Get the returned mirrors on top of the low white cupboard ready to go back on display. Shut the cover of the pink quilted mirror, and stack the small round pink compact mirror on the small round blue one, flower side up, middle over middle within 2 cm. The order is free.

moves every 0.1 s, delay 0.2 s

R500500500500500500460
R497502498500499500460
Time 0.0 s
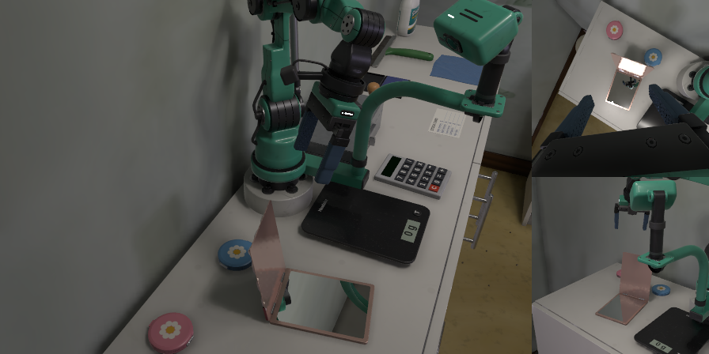C538 R516601386471595486473506596076

R493506495499497501460
R486513491498494502460
R479519487498491504460
R471524486497489506464
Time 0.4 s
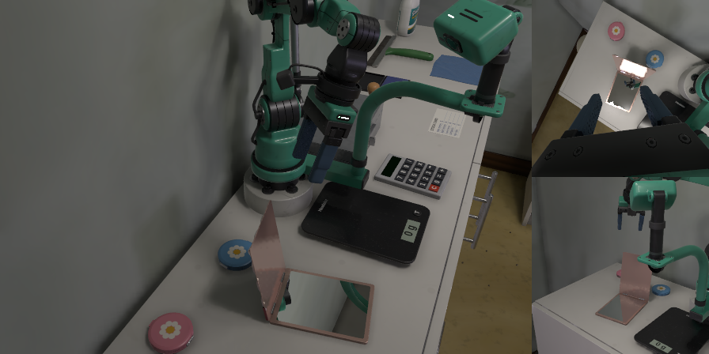C538 R513604384470594483469507595036

R466526488497487507500
R463528493498487508500
R464527498498487509500
R469523502499489509500
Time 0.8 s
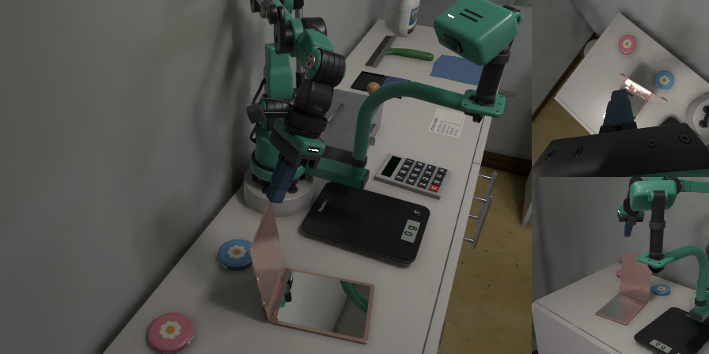C538 R500615380465590475453506588000

R476518505500492507500
R482513506500494506500
R487510506500496504500
R493506504500497503500
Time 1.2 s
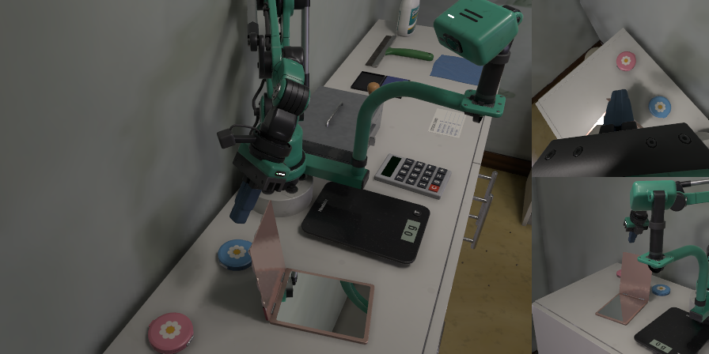C538 R489623381459586469441501581000

R497503502
hold
hold
R500501500
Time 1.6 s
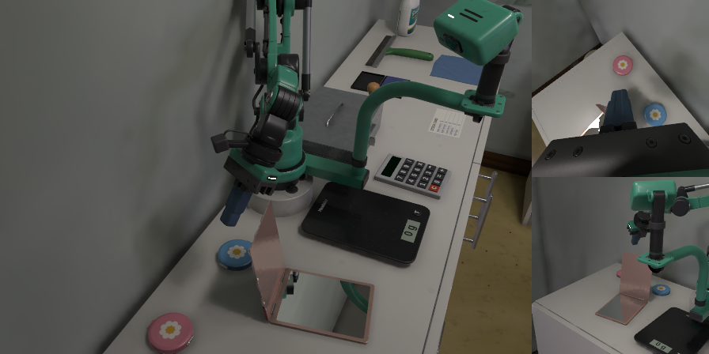C538 R487625383458585468439500579000

R500508499
R501517499
R504523498
R509524497499500501500
R517514496498500502500
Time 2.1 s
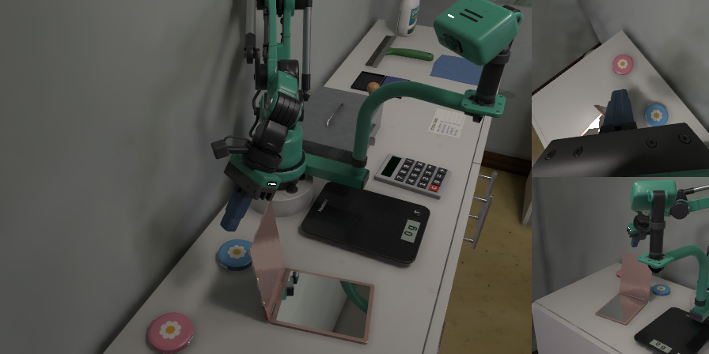C538 R487629382458585468439500579000

R525503494497500503500
R533498492496499504500
R539501490495499506500
R544506489495499507500
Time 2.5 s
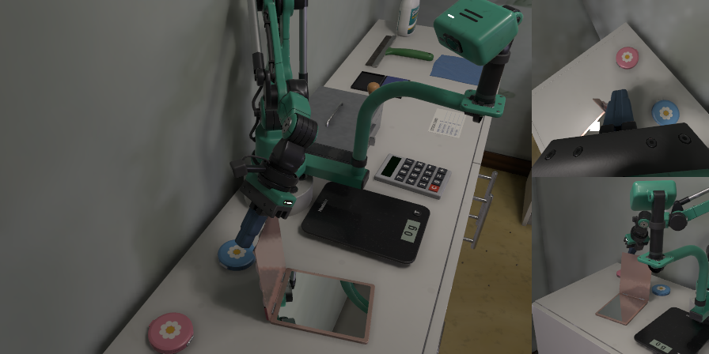C538 R495634380455582465439500579000

R544511489495499507500
R544517489496499506500
R542522489496499505500
R539527489497500503500
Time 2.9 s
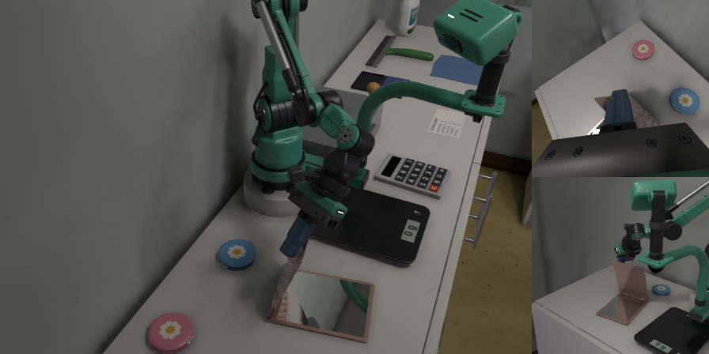C538 R513636376448575459438500578000

R535531491498500502500
R531536492
R526540493500500500500
R518538495501501499500
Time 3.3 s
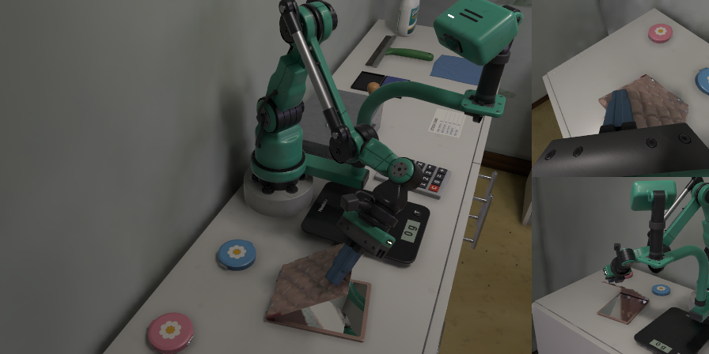C538 R528648371444570456438500578000

R512533497
R506525499
R503518499500500499500
R502509500
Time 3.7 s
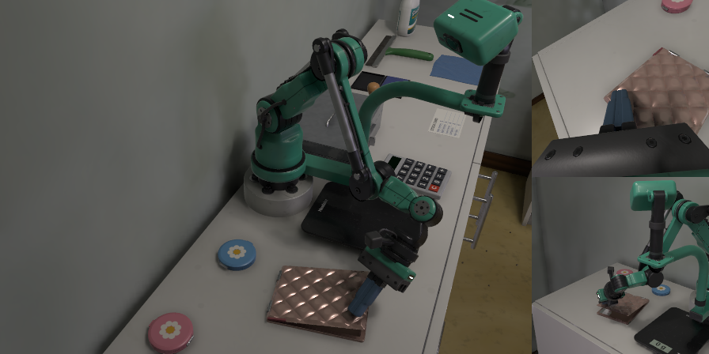C538 R535663369444571457438500579000

R501503500
hold
hold
R499493500501502499500
